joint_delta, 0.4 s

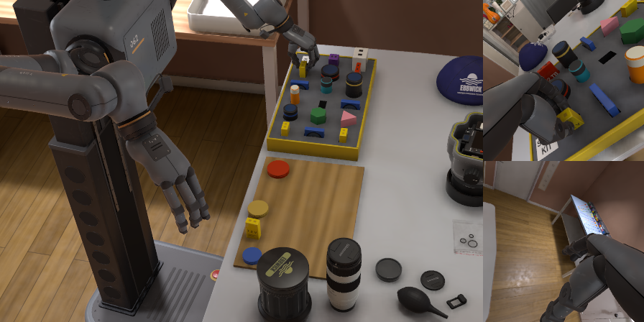R joints 63 138 -55 109 -73 65 -152, 421 -477 600, -1 0 -100, 87 -50 -1, 96, tips 17 -13 122, 29 106 123, 6 107 125, -18 107 121. L joints -36 74 -19 80 6 11 66, 303 610 85, 2 -1 -100, -100 -7 -2, 14, tips 17 -31 123, 25 -62 124, 6 -61 124, -14 -43 57. Torso joints 760. Base. Camera 895 -1243 1517, -30 66 -69, 93 35 -7

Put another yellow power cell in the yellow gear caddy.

L524484480477498504492498t500501500i500500500r500500500 B500500500
